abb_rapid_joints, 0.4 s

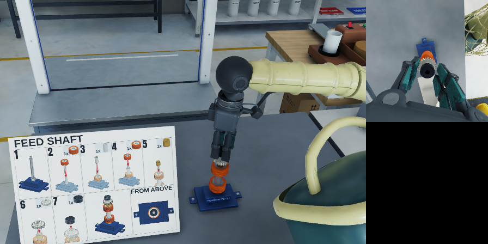R joints 127 62 80 127 -62 -98 -149, 522 -249 209, 0 0 -100, -56 83 0, 43. Torso joints 494. Base. Camera 42 306 850, 60 -51 -61, -62 -78 4
MoveAbsJ [127.3,62.0,80.2,126.7,-62.3,-98.1,-148.6], vmax, fine, tool0;
g_MoveTo 42.9;
Set_torso [494.4];
Set_base [0.0,0.0,0.0];

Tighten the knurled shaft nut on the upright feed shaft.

MoveAbsJ [128.1,61.9,79.2,126.6,-62.1,-97.7,-138.4], vmax, fine, tool0;
g_MoveTo 21.4;
Set_base [0.1,0.1,0.0];
